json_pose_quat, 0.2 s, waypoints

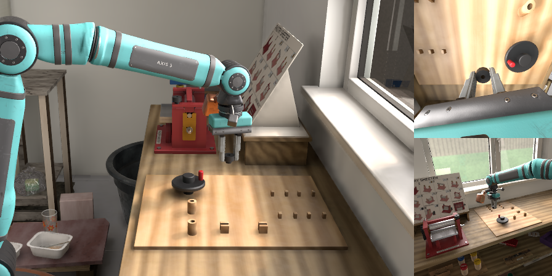R 587 397 897, 1 0 -100, -82 -58 0, 29. Base. Camera 994 -901 1459, -32 88 -35, 94 35 2
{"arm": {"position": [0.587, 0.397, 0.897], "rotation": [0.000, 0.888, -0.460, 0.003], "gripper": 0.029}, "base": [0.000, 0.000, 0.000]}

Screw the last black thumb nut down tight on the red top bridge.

{"arm": {"position": [0.557, 0.445, 0.913], "rotation": [0.002, 0.933, -0.360, -0.001], "gripper": 0.019}}
